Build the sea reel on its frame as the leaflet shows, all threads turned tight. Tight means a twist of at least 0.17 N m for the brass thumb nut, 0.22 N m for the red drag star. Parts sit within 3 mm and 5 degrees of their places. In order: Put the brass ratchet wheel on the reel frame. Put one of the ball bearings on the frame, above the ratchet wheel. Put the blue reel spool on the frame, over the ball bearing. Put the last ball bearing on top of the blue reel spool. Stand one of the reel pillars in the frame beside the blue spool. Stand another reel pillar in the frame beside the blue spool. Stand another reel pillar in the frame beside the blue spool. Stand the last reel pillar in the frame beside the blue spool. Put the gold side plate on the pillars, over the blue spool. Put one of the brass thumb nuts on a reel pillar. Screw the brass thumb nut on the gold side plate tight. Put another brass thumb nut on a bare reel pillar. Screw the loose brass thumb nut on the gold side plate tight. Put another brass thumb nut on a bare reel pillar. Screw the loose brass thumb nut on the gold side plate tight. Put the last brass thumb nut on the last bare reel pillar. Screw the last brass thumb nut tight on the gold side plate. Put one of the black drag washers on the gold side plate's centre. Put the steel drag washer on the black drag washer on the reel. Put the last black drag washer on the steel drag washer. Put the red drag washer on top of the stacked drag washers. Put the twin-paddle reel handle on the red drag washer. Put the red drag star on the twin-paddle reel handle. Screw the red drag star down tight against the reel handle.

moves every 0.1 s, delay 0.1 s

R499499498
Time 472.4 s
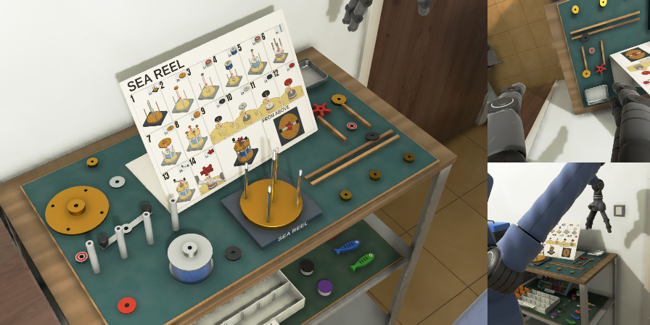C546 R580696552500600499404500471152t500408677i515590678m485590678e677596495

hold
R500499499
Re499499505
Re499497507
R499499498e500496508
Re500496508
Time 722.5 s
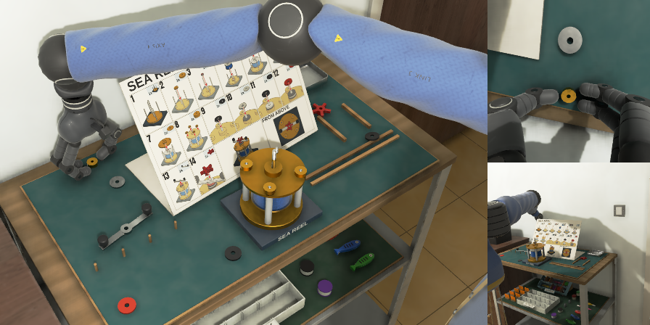C546 R414758492500600500433500426032t500472658i515527660m485526660e520644461

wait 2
Rt500506500i500495500m500495500
hold
Ri500495500m500495500
Rt500503500i500495500m500495500
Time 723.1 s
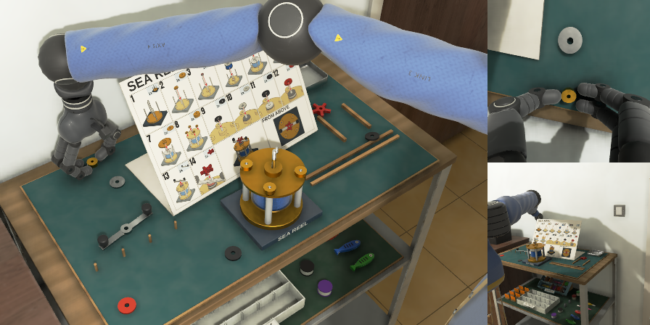C546 R414758492500600500433500426022t500477658i515522660m485522660e520644461

Ri500495500m500495500
Rt500502500i500495500m500495500
Rt500503500i500495500m500495500
Rt500499500i500495500m500495500
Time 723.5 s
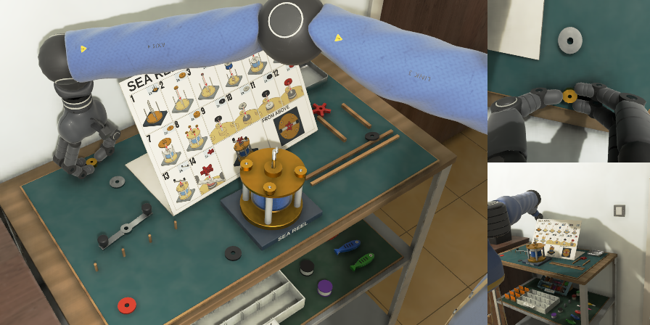C546 R414758492500600500433500426015t500479658i515517660m485516660e520644461

Ri500501500m500495500
Rt500501499i500499499m500500499
Rt500504498i500498498m500500499
Rt500505498
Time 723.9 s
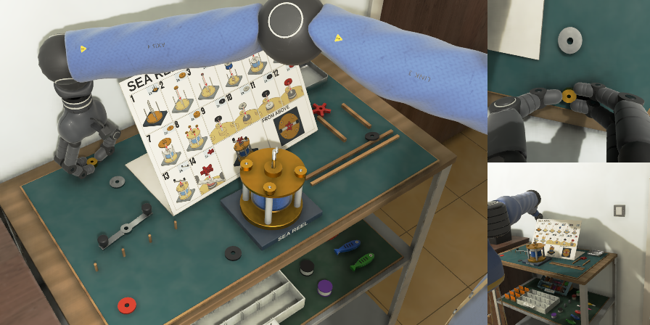C546 R414758492500600500433500426014t500479658i515516660m485515660e520644461

R502496499t500504499i500497499m500499499
R502488498m500498499
R502476498
R502463499i500496499m500497499
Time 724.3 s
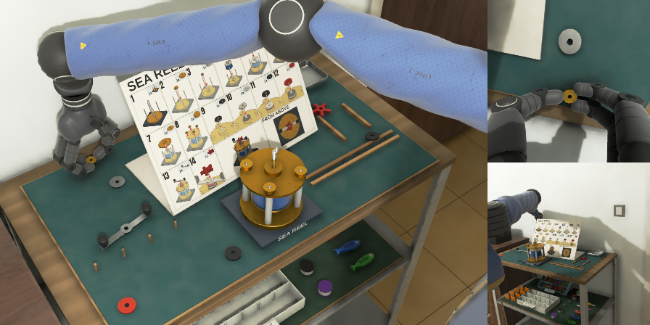C546 R414753491500600500433500426013t500480658i515516660m485515660e521641461

R502453499
R502448499
R502445499
R502445498t500504498i500496498
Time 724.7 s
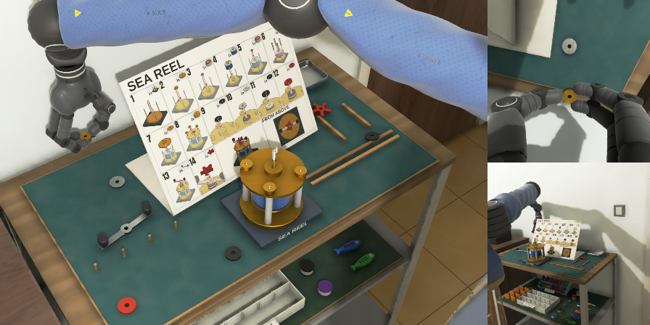C546 R414732492499600500433500426013t500480658i515516660m485514660e522628460

R502444498m500497499
R502444498t500505498i500495498e495476477
R503445498e497472477
R505445498501498499500m500496498
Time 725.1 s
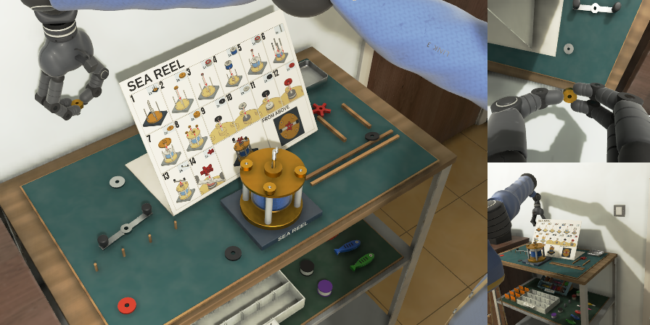C546 R414711491500600500433500426012t500480658i515516660m485514660e523618456

R510446498501495500500
R515448497500490500500
R524452500499484499500
R532462499500477499500
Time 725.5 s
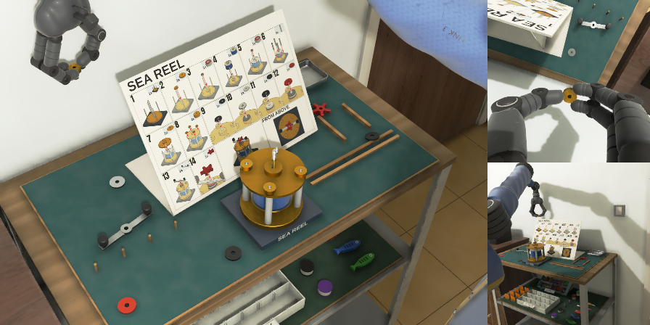C546 R420686491500600500444500417012t500480658i515516660m485514660e529597452

R538474499500472500500
R542486498499469500500
R542496497499468499500e538474528
R541501497500468499500e535483529
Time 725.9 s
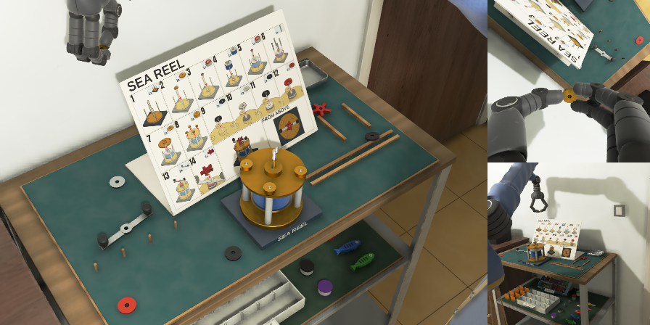C546 R437679491499600501485501401012t500480658i515516660m485514660e549579464

R540502497500468499500e534488529
R541502497499468499500e534487525
R541502496499468499500e533490525
R542502496500468499500e533491523
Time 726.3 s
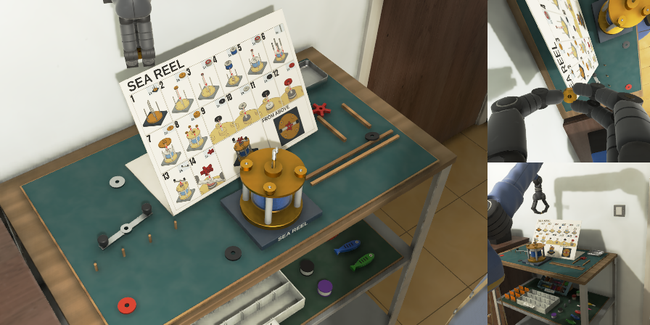C546 R454681490500600500533500406012t500480658i515516660m485514660e566572476

R541502497500468499500
R540502497500468499500e532491516
R540503496500468499500e532496520
R540505495500468499500
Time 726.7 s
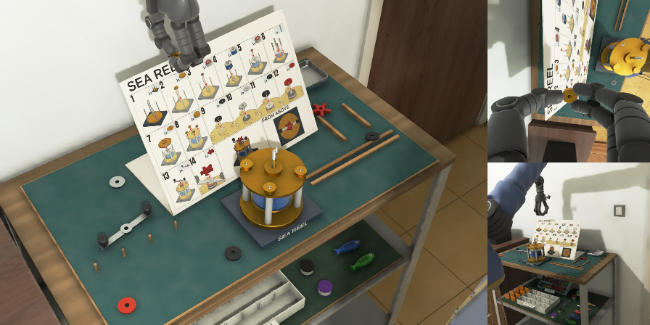C546 R472683489499600501573501432012t500480658i515516660m485514660e582567484

R540508494500468499500e531498518
R539510492500468499500e530504521
R539514490499468499500
R538518487499468499500
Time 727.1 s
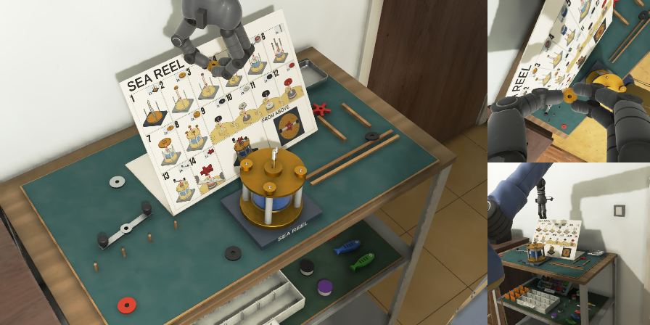C546 R489688486499600501596501474012t500480658i515516660m485514660e596566491

R538522483500468499500e522505515
R537527480500468499500e520514521
R536531480500469499500e517515520
R535535479500469499500e512512514
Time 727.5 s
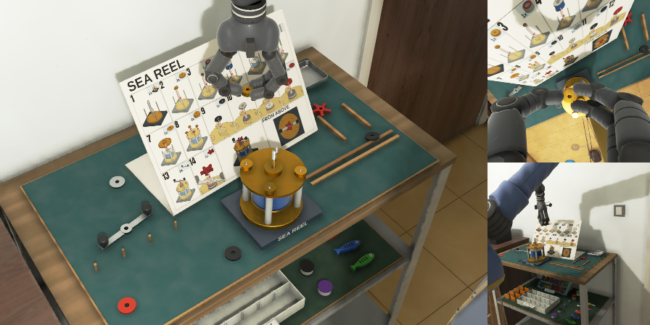C546 R505700479500600501598500521012t500480658i515516660m485514660e605569498

R532535478500471500500e508511512
R528533479500475500500e507524521
R522529484500480500500e504528522
R516526489499487499500
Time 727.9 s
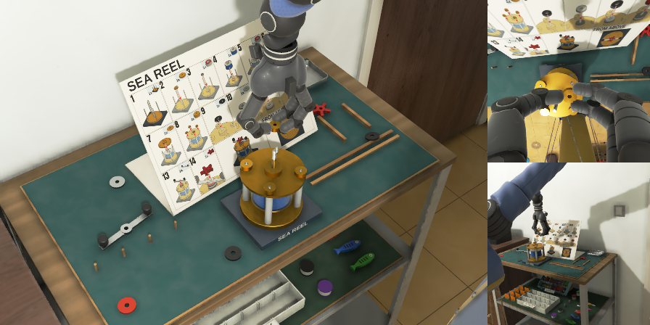C546 R516713471500600501585500553012t500480658i515516660m485514660e608574503

R508520493499493499500
R503513496500497500500t500503499i500496498m500498500
R501508497
R500505498
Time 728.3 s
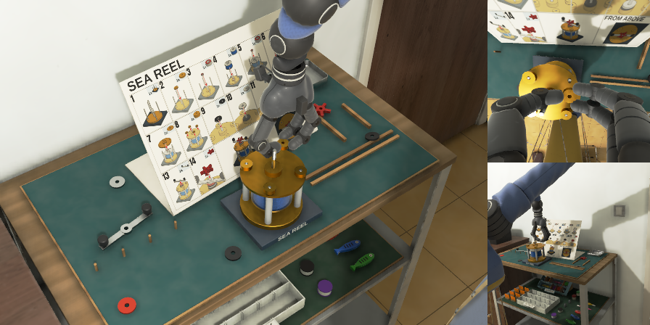C546 R520721469500600500579500562012t500480659i515516660m485514660e607580507

R500502499
hold
R500499499
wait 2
Rm500497498
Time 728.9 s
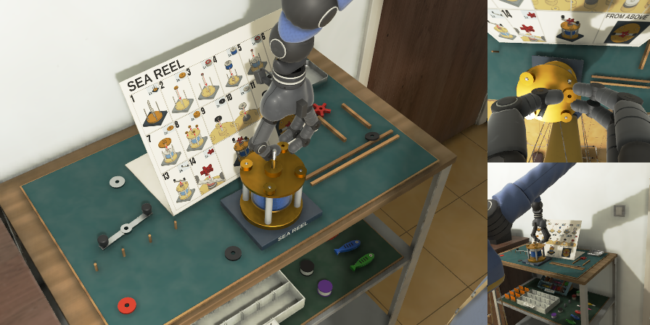C546 R520722469500600500579500561012t500480659i515516660m485514660e607581507

Rt500504498
R499498498
R498498498
hold
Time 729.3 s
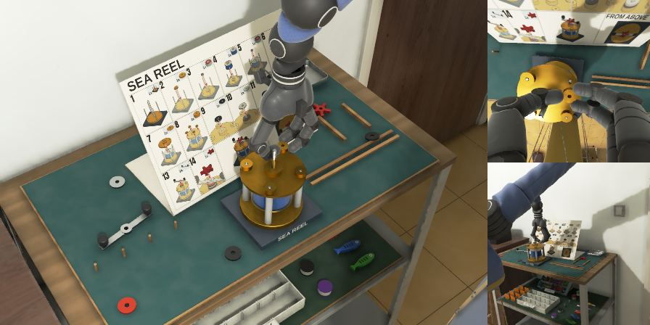C546 R519722469500600500579500561012t500480659i515516660m485514660e606581507

hold
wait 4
R499499500
R498499502
R497500503
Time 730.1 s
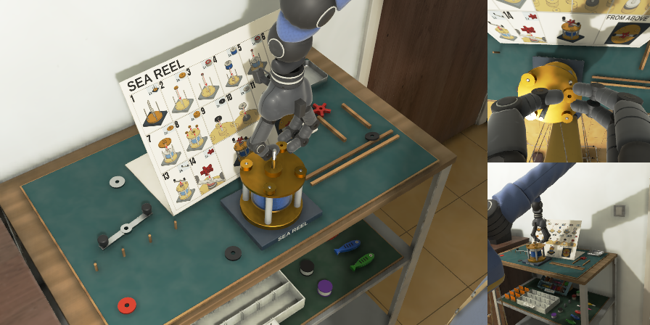C546 R519722469500600500579500561012t500480659i515516660m485514660e606581507

R497500503
R497500503
R497500503
R498500502
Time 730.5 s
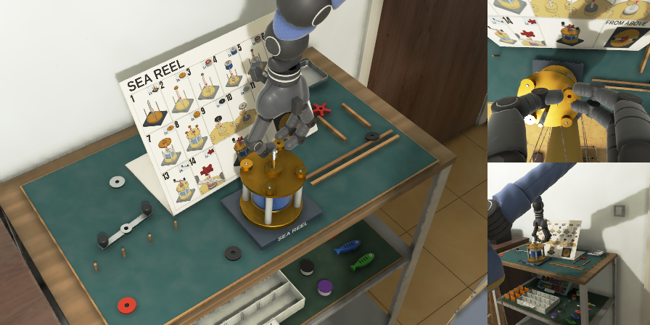C546 R517723472500600500579500561012t500480659i515516660m485514660e606582508

R499500500
R499501498
R500503498
R500504499
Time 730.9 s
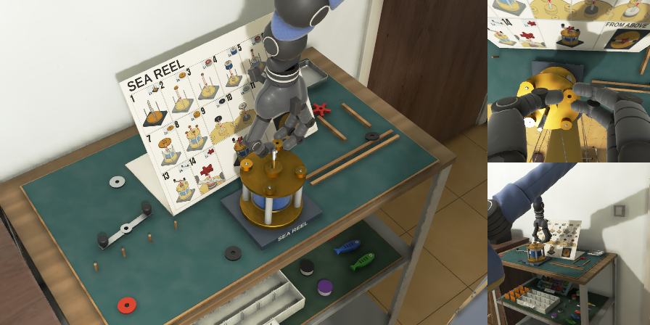C546 R517724472500600500579500561012t500480659i515516660m485514660e605583508

R500505499
R500505498
R500504498
R500503498e497502500
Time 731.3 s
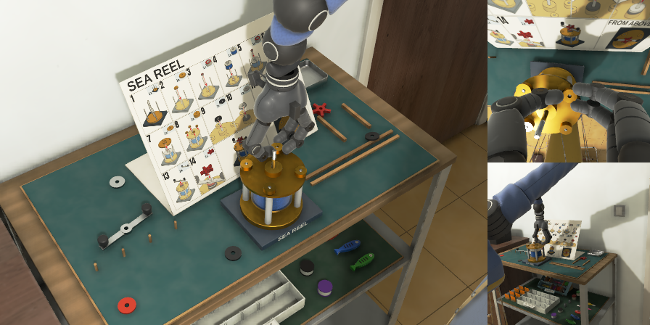C546 R517727472500600500579500561012t500480658i515516660m485514660e604585509

R500498498e500502501
Ri500495498
hold
hold
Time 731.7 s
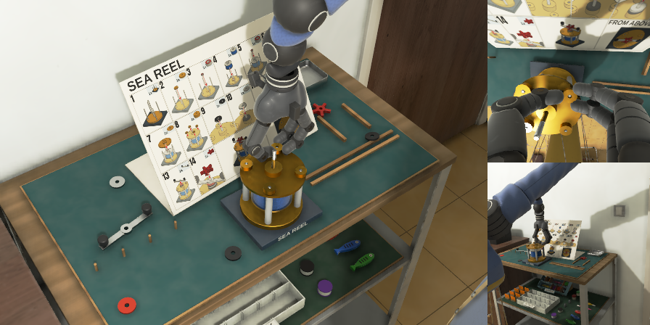C546 R517726472500600500579500561012t500480658i515516660m485514660e604585509

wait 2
R500499498500515500500
R500499498500531500500t500505498m500497499
R500499498500537500500e501510506
R500500499500537500500
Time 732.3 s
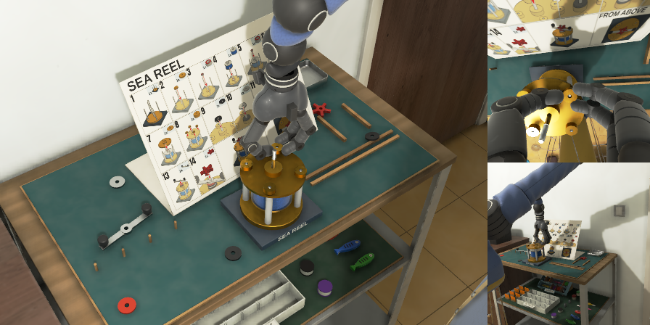C546 R517726472500600500593500537012t500480658i515516660m485514660e605587510

R500500499500538500500
R500499499500535500500e501509506
R500499498500522500500
R500500498501508500500
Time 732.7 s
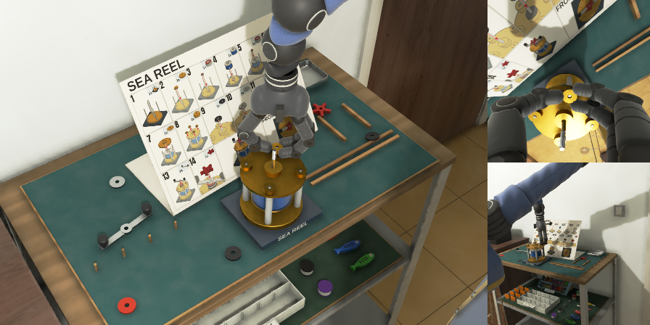C546 R517726472500600500599500486012t500480658i515515660m485514660e605590512

hold
R500499498500500500500
Rt500503499i500496498m500498499
R500496498t500501500i500499500m500499500
